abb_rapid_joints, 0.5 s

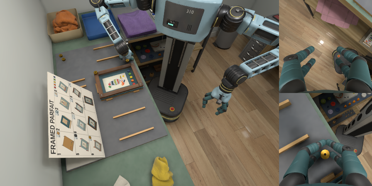R joints 70 79 -111 131 -102 85 130, 187 -309 813, -48 -13 -87, -26 96 0, 0, tips 18 -5 131, 19 8 131, -19 19 130, -19 -21 130. L joints 70 86 -85 129 -109 68 -53, 403 313 904, 24 -4 -97, -17 -99 0, 55, tips 19 35 131, 19 -35 131, -19 -35 131, -19 35 131. Torso joints 705. Base. Camera 908 134 1636, -49 -24 -84, -43 90 -1
T_ROB_R: MoveAbsJ [69.6,78.6,-111.0,130.6,-101.6,85.2,129.6], vmax, fine, tool0;
T_ROB_R: g_MoveTo 0.0;
T_ROB_R: Set_thumb [18.4,-5.0,130.8];
T_ROB_R: Set_index [18.6,7.6,130.9];
T_ROB_R: Set_middle [-18.6,18.8,130.4];
T_ROB_R: Set_ring [-18.6,-21.2,129.9];
T_ROB_L: MoveAbsJ [69.7,86.4,-84.5,129.2,-109.0,67.8,-53.4], vmax, fine, tool0;
T_ROB_L: g_MoveTo 54.7;
T_ROB_L: Set_thumb [18.6,35.5,130.7];
T_ROB_L: Set_index [18.6,-35.4,131.0];
T_ROB_L: Set_middle [-18.6,-35.4,131.0];
T_ROB_L: Set_ring [-18.6,35.5,130.8];
Set_torso [704.7];
Set_base [0.0,0.0,0.0];

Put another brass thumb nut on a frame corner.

T_ROB_R: MoveAbsJ [71.9,81.3,-108.7,134.1,-98.8,89.0,130.2], vmax, fine, tool0;
T_ROB_R: g_MoveTo 0.5;
T_ROB_R: Set_thumb [18.4,-1.8,129.4];
T_ROB_R: Set_index [18.6,3.2,128.6];
T_ROB_R: Set_middle [-18.6,15.9,129.8];
T_ROB_R: Set_ring [-18.6,-19.1,129.3];
T_ROB_L: MoveAbsJ [69.7,86.5,-84.5,129.3,-109.0,67.8,-53.4], vmax, fine, tool0;
T_ROB_L: g_MoveTo 55.3;
T_ROB_L: Set_thumb [18.6,35.7,130.8];
T_ROB_L: Set_index [18.6,-35.8,131.0];
T_ROB_L: Set_middle [-18.6,-35.8,131.0];
T_ROB_L: Set_ring [-18.6,35.9,130.9];
